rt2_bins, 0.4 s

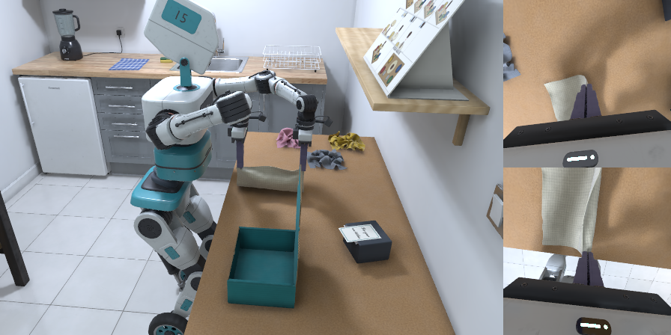R 280 -49 937, 0 0 -100, 3 -100 0, 2. L 524 -40 936, 0 0 -100, 3 -100 0, 2. Base. Camera 515 -1454 1673, -12 88 -47, 99 14 0

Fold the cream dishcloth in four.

0 121 134 116 128 128 128 253 121 134 115 128 128 128 253 128 128 128
